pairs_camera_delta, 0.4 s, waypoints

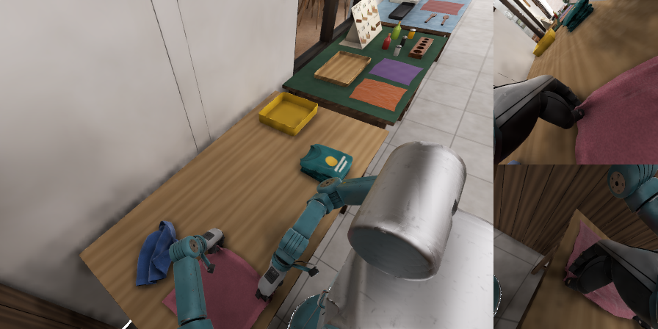R 77 420 828, 6 66 75, -77 51 -39, 11, tips 15 34 124, 21 61 125, 4 60 125. L -111 315 943, 7 66 75, -44 69 -57, 0, tips 17 -42 121, 21 -58 124, 4 -57 123. Base. Camera 1719, -7 -66 -75

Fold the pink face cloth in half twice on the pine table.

R: position x=+1 y=+1 z=+2 rotation rx=+0.2 ry=+0.8 rz=+0.1 grip=-11 thumb thumb_x=+0 thumb_y=+6 thumb_z=+0 index index_x=+0 index_y=-9 index_z=+0 middle middle_x=+0 middle_y=-8 middle_z=+0 | L: position x=+0 y=+0 z=+0 grip=-1 thumb thumb_x=+1 thumb_y=-17 thumb_z=-7 index index_x=-1 index_y=+15 index_z=-6 middle middle_x=+0 middle_y=+6 middle_z=-2 | base forward=+0 left=+0 turn_left=+0.0
